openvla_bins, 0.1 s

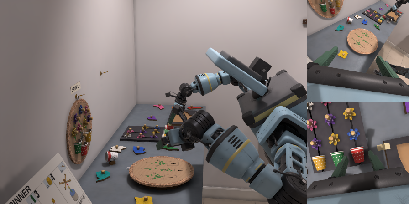R 104 110 2102, -40 87 30, 14 -26 96, 58. L 75 144 1209, -28 37 89, 93 -11 34, 110. Base. Camera 1506, -1 -97 -26

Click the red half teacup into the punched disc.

128 137 129 129 128 126 135 128 128 128 128 128 128 255 128 128 128
